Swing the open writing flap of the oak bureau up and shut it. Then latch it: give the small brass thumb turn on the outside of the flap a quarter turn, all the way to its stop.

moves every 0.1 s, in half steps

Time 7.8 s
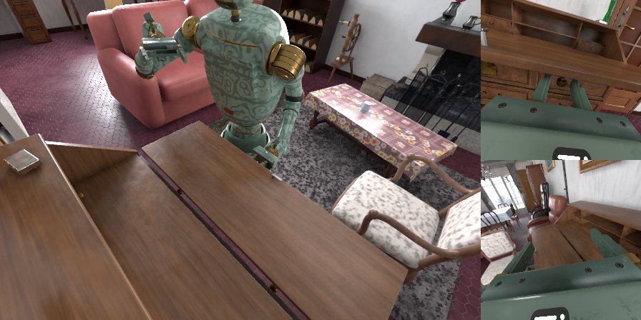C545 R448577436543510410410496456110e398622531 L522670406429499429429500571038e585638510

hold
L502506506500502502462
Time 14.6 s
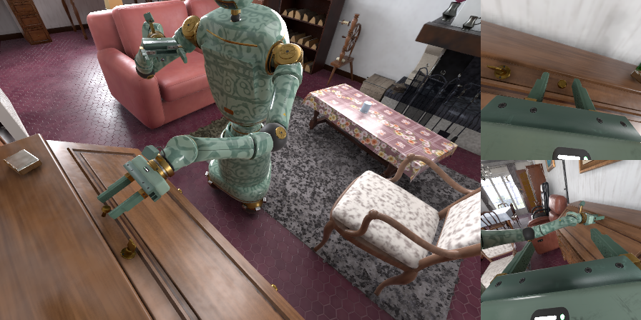C545 R448577436543510410410496456110e398621532 L437614318433523430427496568046e542610395

L502420566511494520500
L498432550513490522500
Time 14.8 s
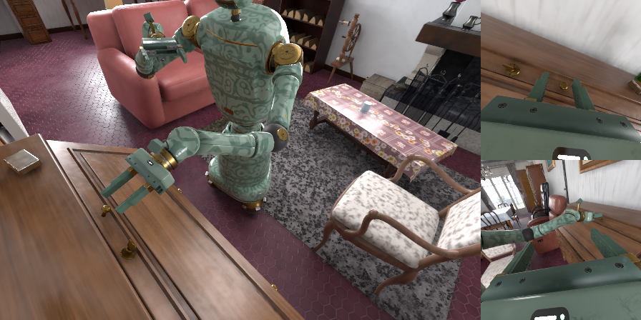C545 R448577436543510410410496456110e398621532 L440611318438525426422488561046e544611395

L497442538513488522500
L499444530513486522500
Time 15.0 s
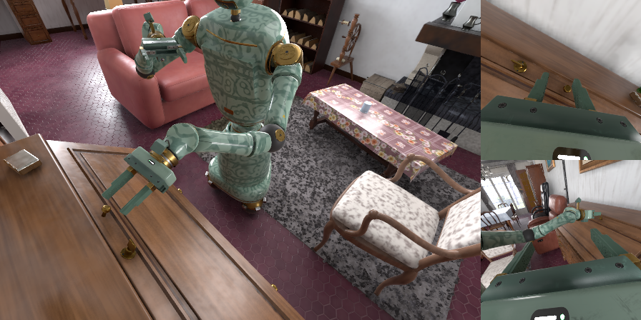C545 R448577436543510410410496456110e398621532 L443610316444528422417479552046e542612396

L499442528513486524500
L501438526513486524500
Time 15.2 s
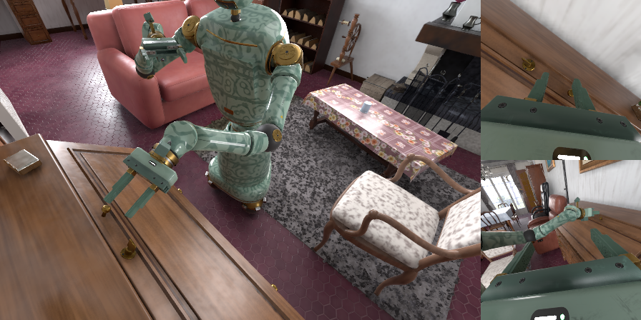C545 R448577436543510410410496456110e398621532 L446610314451532419414471541046e539613397

L501436524513486524500
L501432524511484526500
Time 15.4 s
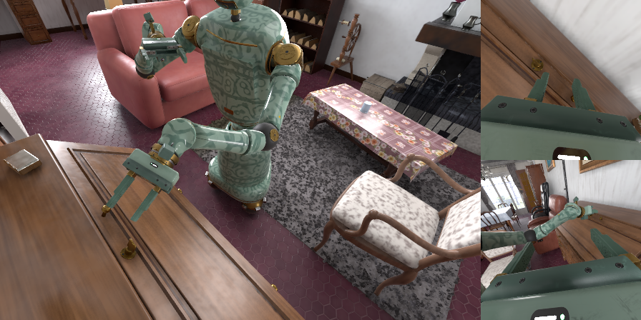C545 R448577436543510410410496456110e398621532 L449610311458537417411464529046e536613398

L501428524509484526500
L501422524507486524500
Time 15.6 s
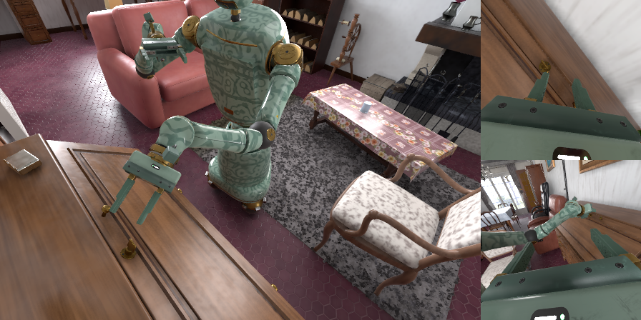C545 R448577436543510410410496456110e398621532 L452610309465541416411457516046e533612399

L501418520507484524500
L503416520507484524500
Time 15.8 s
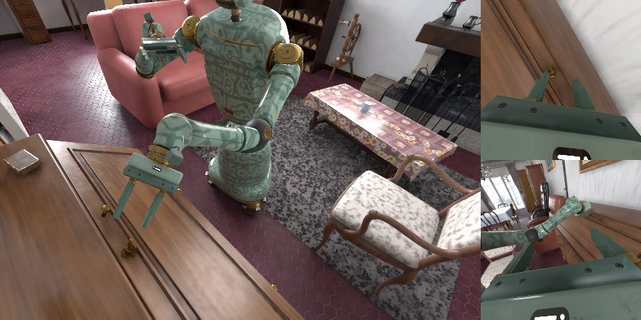C545 R448577436543510410410496456110e398621532 L455610306472546416412452503046e530610399

L501410522505484524500
L503404520503484524500
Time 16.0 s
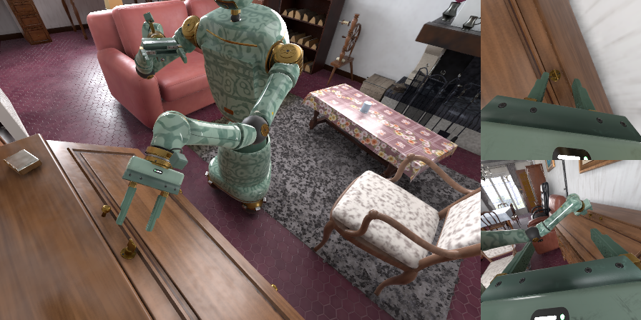C545 R448577436543510410410496456110e398621532 L458610304478552417415448490046e527607399

L499400526497490522500
L491398536491498518500
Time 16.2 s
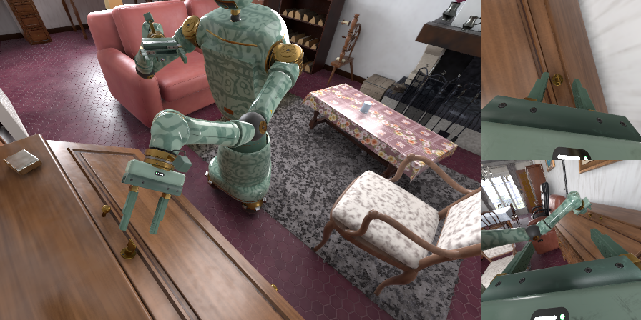C545 R448577436543510410410496456110e398621532 L460610302482556419418446481046e525603399

L483398539486504514500
hold
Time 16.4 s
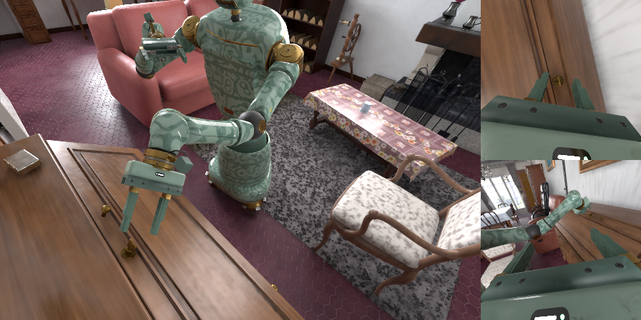C545 R448577436543510410410496456110e398621532 L461609302483557420419445479046e524602399

hold
hold
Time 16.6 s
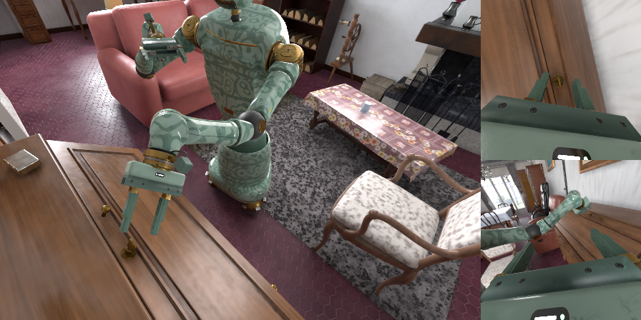C545 R448577436543510410410496456110e398621532 L461609301483557419419445479046e524602399

hold
hold
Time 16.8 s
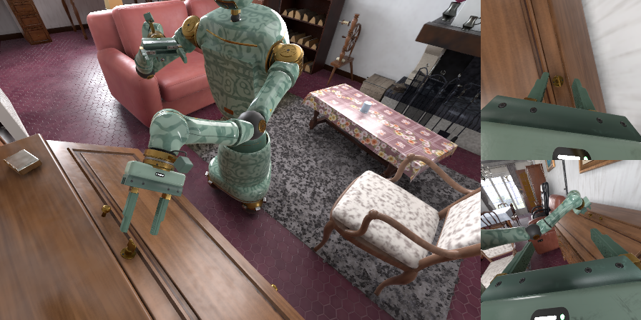C545 R448577436543510410410496456110e398621532 L461609301483557419419445479046e524602399

L480400547
hold
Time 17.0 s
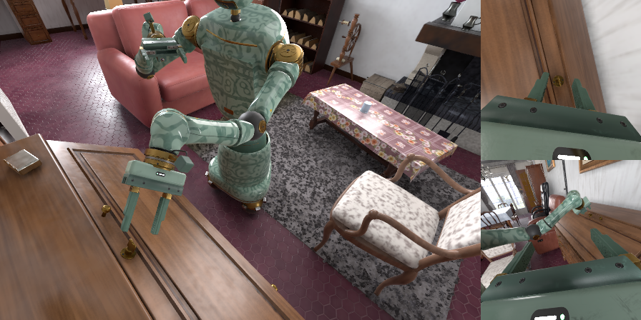C545 R448577436543510410410496456110e398621532 L461609302483557419419446479046e525603399

hold
hold
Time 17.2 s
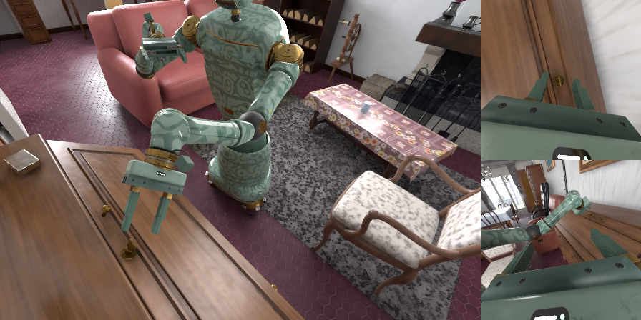C545 R448577436543510410410496456110e398621532 L461609302483557419419446479046e525603399

R504500502 L479400543
R504506502e502514486 Le464454499
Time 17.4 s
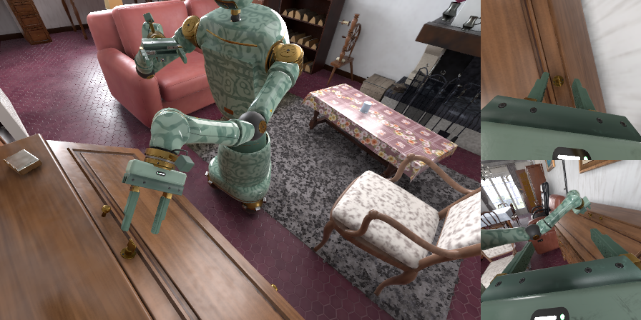C545 R448577436543510410410496456110e398622532 L461609302483556419419445479046e525603399

R504512502e501520484 L481404541482508509500e464462497
R504520500500498500500e499528480 L481412541e464470493
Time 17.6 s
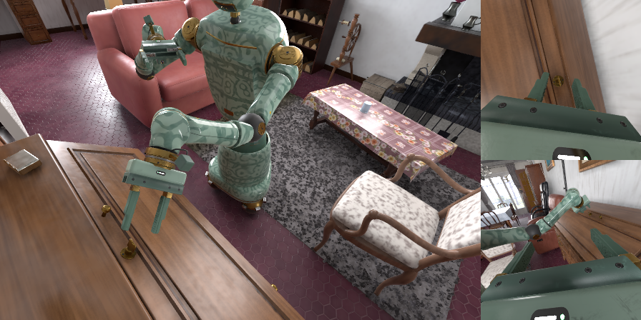C545 R447579435543510410410496457110e398623532 L461609302483557419419446479046e524604398

R506526500e497534480 L485414540e464476491
R508530502502496500500e495538478 L487416538484508509500e464482489
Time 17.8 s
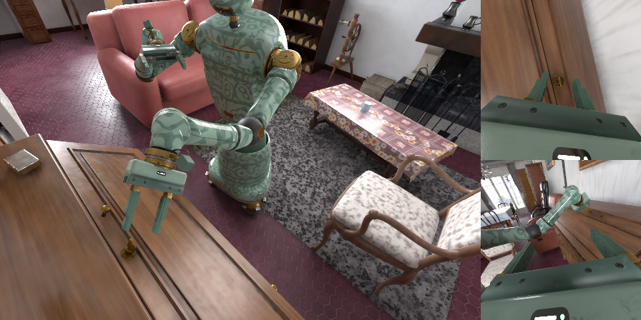C545 R447583435543511411410496456110e397626531 L462609302483556419419445479046e523607397

R508532504e495542476 L487422538e462484487
R510534504500496502500e495546478 L489428536484506507500e464488485
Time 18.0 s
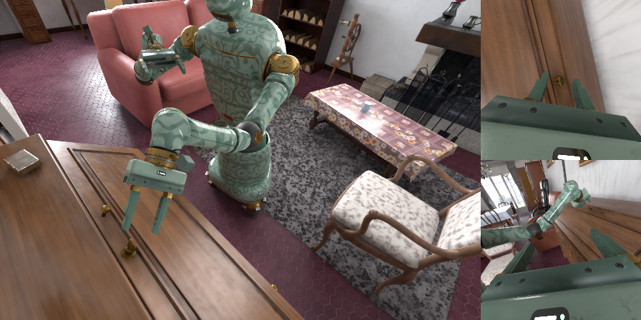C545 R446587434544511411410497456110e396630530 L461609302483556419419445479046e522610396

R514534506e495548478 L493432534486506506500e466490485
R516534509500494502500e495550476 L495438532e466492485
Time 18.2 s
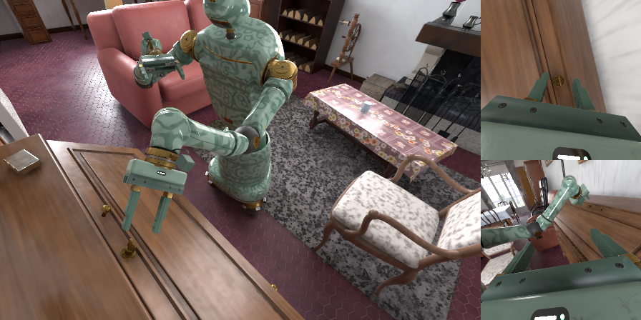C545 R445592433544512411410498456110e394634528 L462609302483557419419446479046e520614394

R518538509e497552478 L493442530488504508500e468492485
R516540509500494500500e501552482 L495446530e470490485
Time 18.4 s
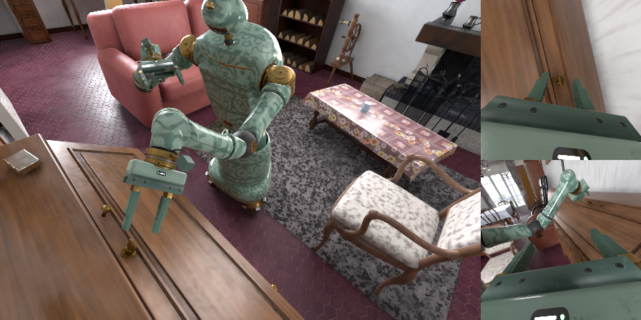C545 R444597432545513411411499455110e393639527 L461609302483556419419445479046e519617393

R518536509500496500500e502546486 L497448528488504506500e474486487
R522526511e504538488 L497452528e478482491
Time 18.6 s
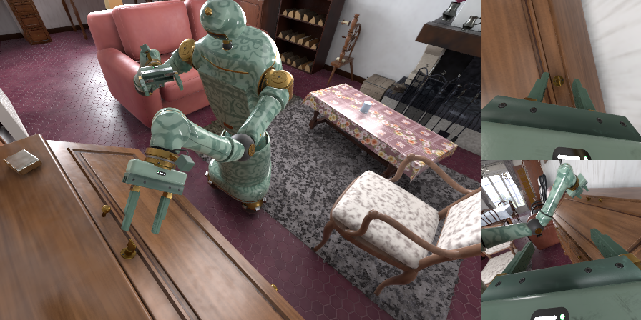C545 R442601431544513411410501456110e393643526 L461609302483556419419445479046e517619391

R524516513498494502500e506528488 L497454528e482478493
R525506517e506520490 Le486474496
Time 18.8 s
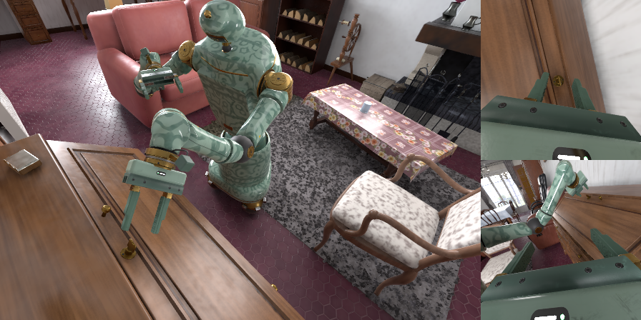C545 R442603430545513412411502455110e393645526 L461609302483556419419445479046e516620391

hold
hold
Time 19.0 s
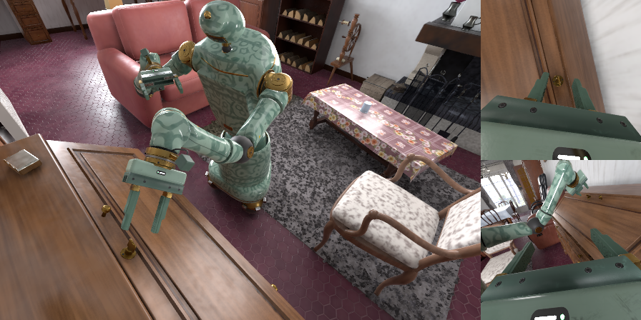C545 R442603430545513412411502455110e393646526 L461609302483556419419445479046e516621391

hold
hold
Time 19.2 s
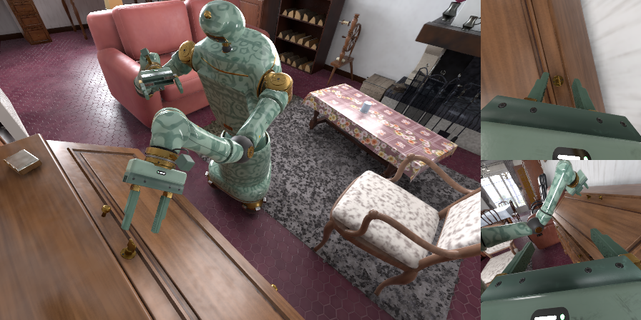C545 R442603430545513412411502455110e393646526 L461609302483556419419445479046e516621391

L493462522490504504494
L487468518490504506482
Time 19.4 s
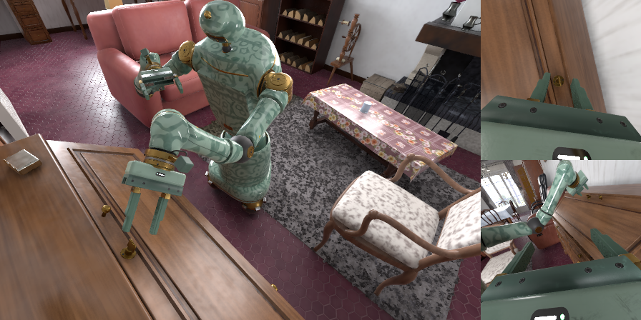C545 R442604430545513412411502455110e393646526 L461610301483556419419445479029e516620391

L477474515488506506500
L472476513
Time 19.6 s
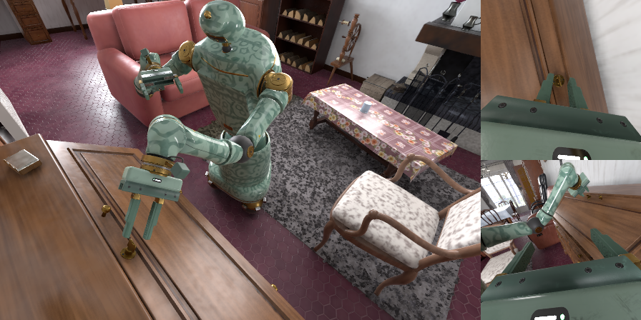C545 R442604430545513412411502455110e393646526 L458613300483556419419445479028e516620391

L477466515
L485452524
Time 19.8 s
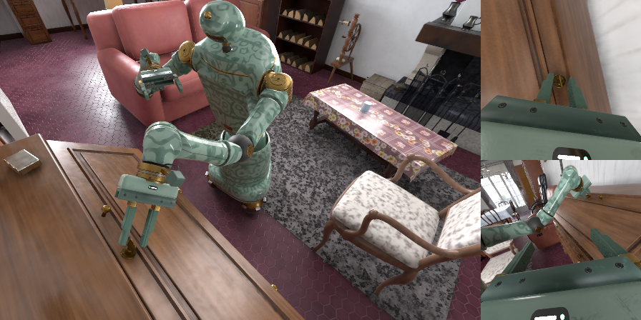C545 R442604430545513412411502455110e393646526 L457616298483557419419446479028e516620391

L491442532
L493436534486506508497
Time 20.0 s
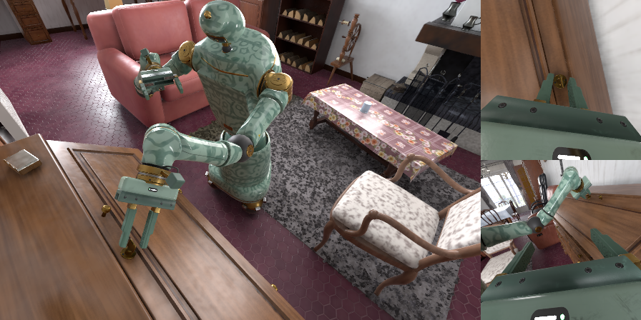C545 R442604430545513412411502455110e393646526 L457617298484557420419446478028e516620391

hold
L491432536486506506475
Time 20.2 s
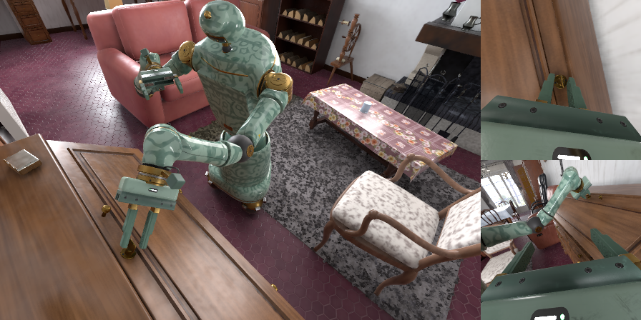C545 R442604430545513412411502455110e393646526 L457617298483557420419445478011e516620391

L491432536
hold
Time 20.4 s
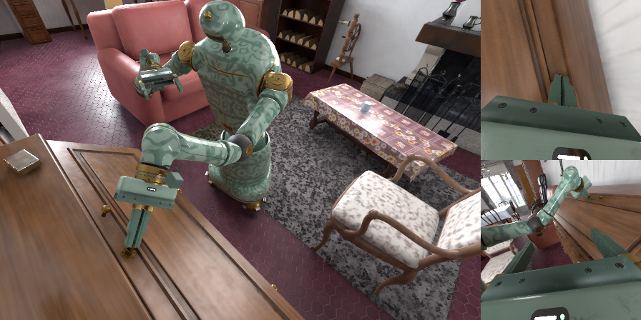C545 R442604430545513412411502455110e393646526 L456617298484557420419446478004e515619391

L495434534
L495434534486508508500
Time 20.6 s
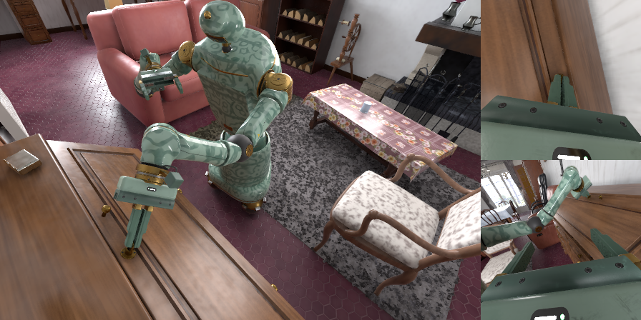C545 R442604430545513412411502455110e393646526 L456617298484557420419446478004e515619391

L495436534484510505500
L495438534482514503500
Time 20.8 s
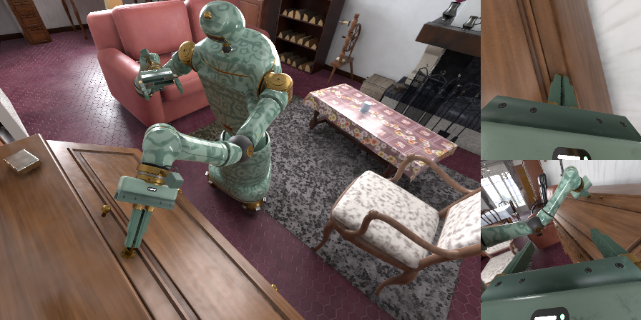C545 R442604430545513412411502455110e393646526 L456617298482556419418447480004e516620391

L495440532476524497500
L495444532472532491500
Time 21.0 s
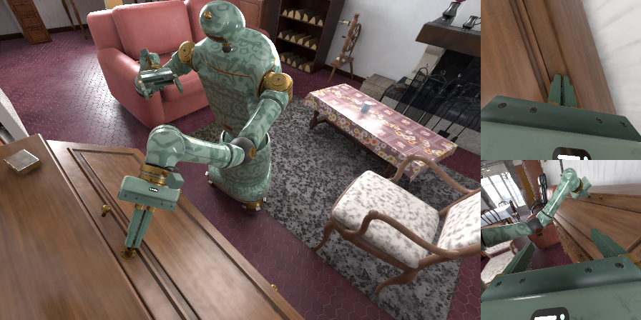C545 R442604430545513412411502455110e393646526 L456617298478554419415449490004e518621390

R527492519 L495446532470536489500
L493448532470538489500
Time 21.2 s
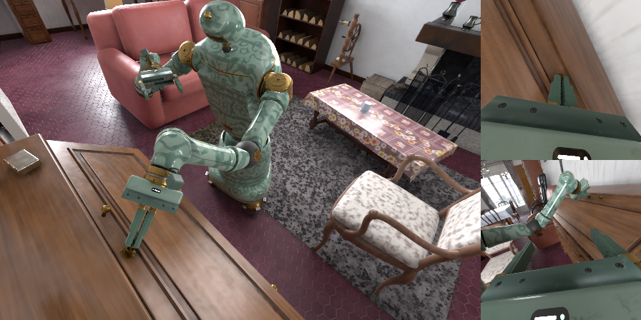C545 R442604430545514412411502455110e393646526 L456617298471551419411454503004e522624389

L491450532470538489500
R525492521 L491452532470536489500
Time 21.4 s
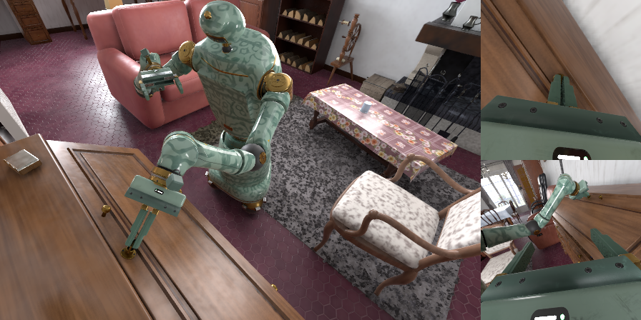C545 R443604430545514412411502455110e393646526 L456617298465547419410460516004e526626387

L491454532470536489500
L491456532470538489500
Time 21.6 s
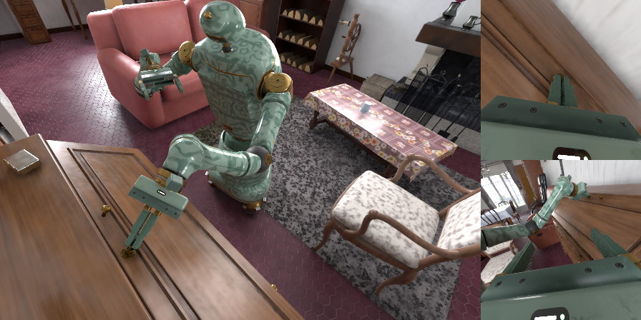C545 R443604430545514412411502455110e393646526 L456617298458545421410468530004e531627386

L489456532470538489500
L489458534472536489500
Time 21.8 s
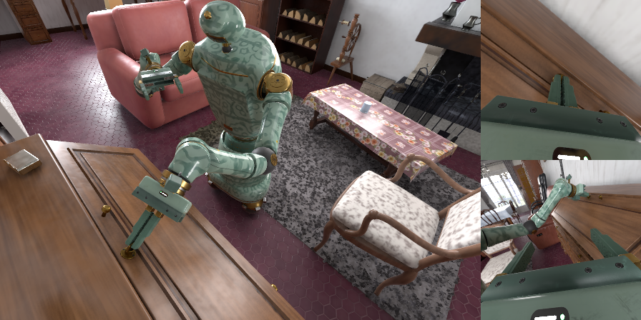C545 R442604430545514412411502455110e393646526 L456617298452543424412476542004e535627385

L489458534472536491500
L487458536472538491500
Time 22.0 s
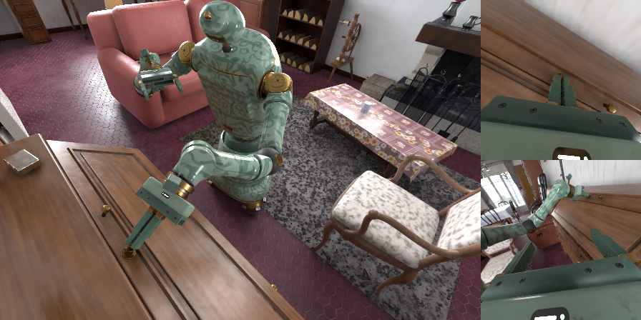C545 R442604430545514412411502455110e393646526 L456617298446542427417485553004e539626384

R525492521 L487458536472538491500
L485458538472538491500e476480499
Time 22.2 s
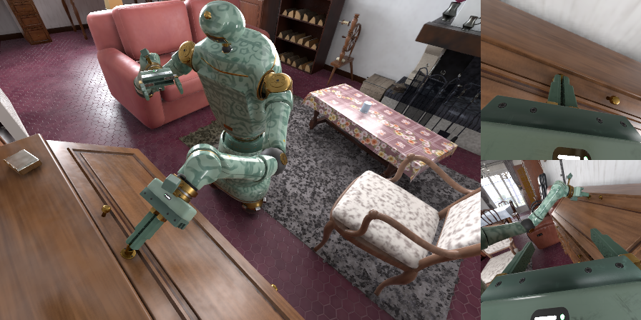C545 R443604430545514412411502455110e393646526 L456617298441541430421492561004e543625383

L485458538474536493500e468482501
L485458540476532495500
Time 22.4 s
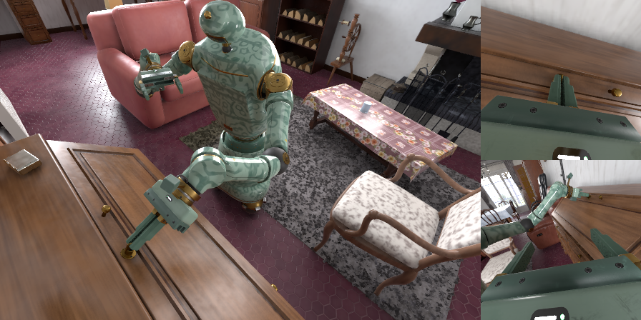C545 R443604430545513412411502455110e393646526 L456617298435540436430500571004e545625383

L485458540480524499500
L485458540484520501500
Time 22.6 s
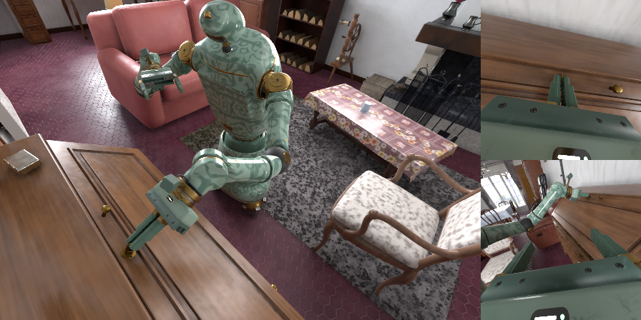C545 R442604430545513412411502455110e393646526 L456617298433540437433505574005e545624382

R525494519 L483458541488516504500
hold
